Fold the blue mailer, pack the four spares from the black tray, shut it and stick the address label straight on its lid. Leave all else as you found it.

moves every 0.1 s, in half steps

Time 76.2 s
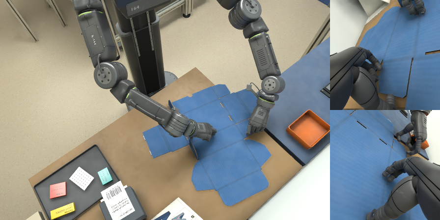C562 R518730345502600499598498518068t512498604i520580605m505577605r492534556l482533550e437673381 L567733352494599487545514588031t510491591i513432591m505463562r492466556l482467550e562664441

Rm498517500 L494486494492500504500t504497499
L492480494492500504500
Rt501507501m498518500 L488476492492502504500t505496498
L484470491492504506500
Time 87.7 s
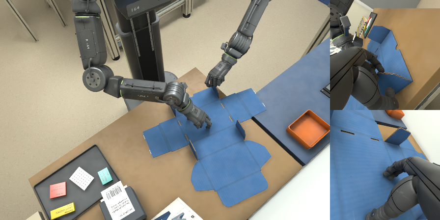C562 R515730360501600499590498457071t513497605i520581605m505582605r492533555l482533550e421684387 L536723399501595469586515549017t514481590i514440592m505463562r492466555l482467550e586654482

Li500505500
Li500505500
Lt500499500i500505500
Lt501498500i501505500
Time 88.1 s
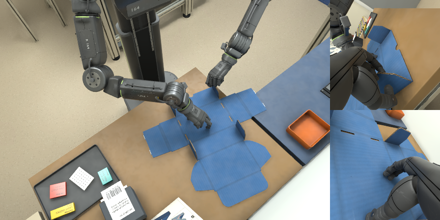C562 R515730360501600499590498457071t513497605i520581605m505581605r492533555l482533550e421684387 L536723399501595469586515549011t514478591i514446592m505464562r492466555l482467550e586654482

Lt500497500i500501500
Lt500496500i500500499
Lm500500501
Lt500497500
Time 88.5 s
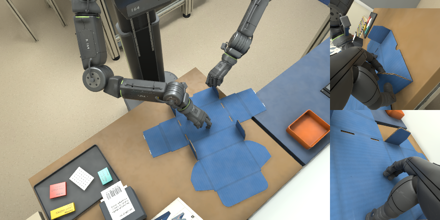C562 R515730360501600499590498457071t513497605i520581605m505581605r492533555l482533550e421684387 L536723399501595469586515549007t514474591i514445592m506464562r492466555l482467550e586654482

Lt500497500
hold
Lt500498500
Lt500498500
hold
Lt500498500
Lt500498500
Lt500498500
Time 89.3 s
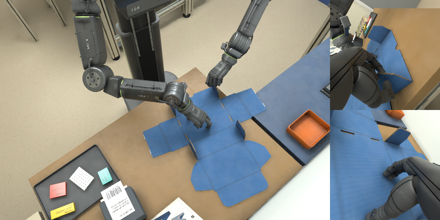C562 R515730360501600499590498457071t513497605i520581605m505582605r492533555l482533550e421684387 L536723399501595469586515549003t514470591i514445592m506464562r492466555l482467550e586654482

Rm500503501 Lt500497500
hold
hold
Rt502504500 Lt500497500
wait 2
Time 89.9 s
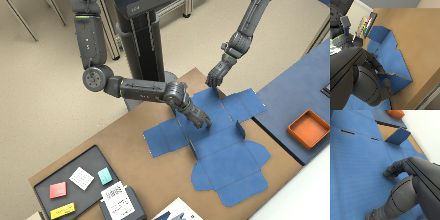C562 R515730360501600499590498457072t513497604i520581605m505582605r492533555l482533550e421684387 L536723399501595469586515549000t514466591i514445592m506464562r492466555l482467550e586654482

Lt500501499
Lt501497497i501505498m500500499r500500499l501500499
Rt502504501 Lt502492494i502511495m500500498r500500497l501500498
Lt502486490i503516491m500500497
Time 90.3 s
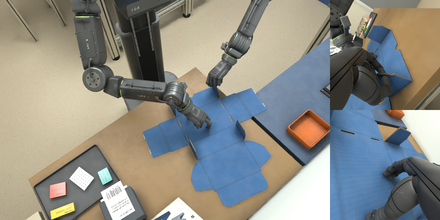C562 R515730360501600499590498457072t513497604i520581605m505582605r492533555l482533550e421684387 L536723399501595469586515549000t515462588i515449590m506464560r492466554l482467549e586654482

Lt502488492m500500497l501500498
Lt502488493i502514492r500500498l501500498
Lm500500497r500500498
Lr500500498l500500498
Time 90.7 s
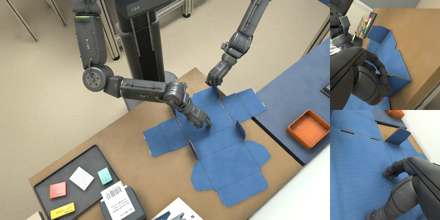C562 R515730360501600499590498457072t512497604i520581605m505582605r492533555l482533550e421684387 L536723400501595469586515549000t514461587i517449591m506463557r492466551l483467547e586654482

Lm500500497r500500498l500500498
Rt503504502 L500504496r500500498
hold
Lm500499498r500499498l500499498
hold
